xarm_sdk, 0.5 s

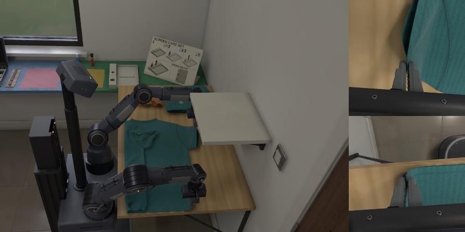R 512 -226 845, 2 0 -100, -100 3 -2, 4. L 632 287 893, 7 0 -100, -100 2 -7, 3. Base. Camera 171 -1103 2172, 17 74 -64, 98 -15 9
right.set_servo_cartesian([512.1, -225.6, 845.2, -178.7, 0.0, -91.5])
right.set_gripper_position(34)
left.set_servo_cartesian([632.0, 286.7, 892.8, -176.0, -0.1, -91.2])
left.set_gripper_position(23)
base.move(0.0, 0.0, 0.0)

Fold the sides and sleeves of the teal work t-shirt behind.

right.set_servo_cartesian([492.9, -225.0, 863.7, -175.6, 0.1, -91.5])
right.set_gripper_position(0)
left.set_servo_cartesian([587.0, 287.9, 945.4, -173.5, -0.1, -91.2])
left.set_gripper_position(42)
base.move(-0.1, -0.1, 0.0)
